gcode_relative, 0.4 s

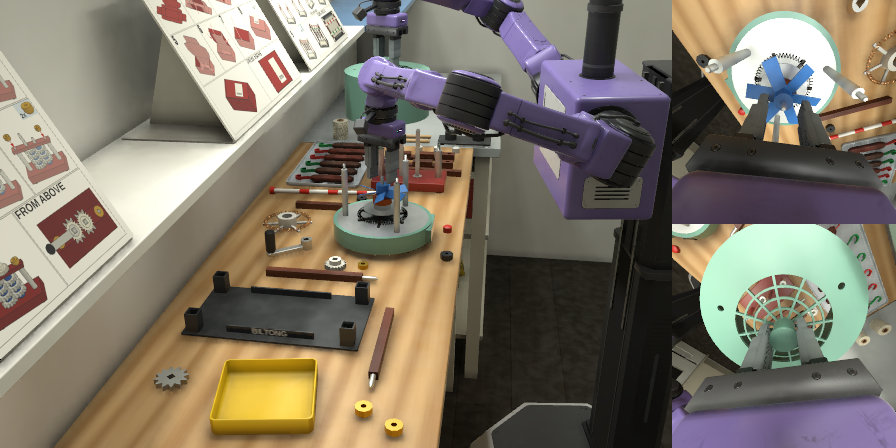R 470 -356 319, 0 0 -100, 79 -62 0, 35. L 482 -7 152, 0 0 -100, 78 -62 0, 42. Base. Camera 471 1472 704, 7 -91 -41, -100 -6 -3

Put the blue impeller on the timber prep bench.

T1 G91 G1 X0.0 Y0.0 Z0.0 A0.0 B0.0 C0.0 S24.9
T2 G91 G1 X0.3 Y0.1 Z-12.3 A0.3 B-0.3 C0.0 S41.8
